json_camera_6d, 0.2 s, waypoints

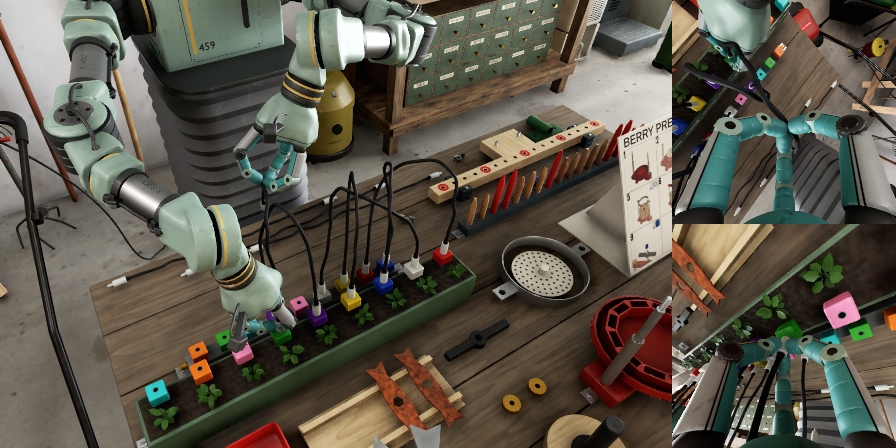R -97 161 802, 27 61 75, -80 -29 53, 7, tips 0 -12 145, 8 5 143, -12 6 144. L -114 -64 783, -40 80 45, -88 -20 -43, 1, tips 0 14 133, 5 -2 133, -6 -3 133. Base. Camera 802, 0 -72 -70
{"right": {"position": [-0.097, 0.161, 0.802], "rotation": [-0.537, 0.739, -0.406, -0.799, -0.293, 0.525], "gripper": 0.007, "thumb": [0.000, -0.012, 0.145], "index": [0.008, 0.005, 0.143], "middle": [-0.012, 0.006, 0.144]}, "left": {"position": [-0.114, -0.064, 0.783], "rotation": [0.254, 0.567, -0.784, -0.881, -0.200, -0.430], "gripper": 0.001, "thumb": [0.000, 0.014, 0.133], "index": [0.005, -0.002, 0.133], "middle": [-0.006, -0.003, 0.133]}, "base": [0.000, 0.000, 0.000]}

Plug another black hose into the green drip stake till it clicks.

{"right": {"position": [-0.097, 0.170, 0.817], "rotation": [-0.537, 0.747, -0.392, -0.798, -0.298, 0.525], "gripper": 0.024, "thumb": [-0.001, 0.014, 0.127], "index": [-0.019, -0.012, 0.119], "middle": [0.019, -0.014, 0.117]}, "left": {"position": [-0.115, -0.064, 0.783], "rotation": [0.245, 0.567, -0.786, -0.883, -0.205, -0.423], "gripper": 0.000, "thumb": [0.000, 0.006, 0.129], "index": [-0.006, 0.003, 0.125], "middle": [0.005, 0.003, 0.126]}, "base": [0.000, 0.000, 0.000]}
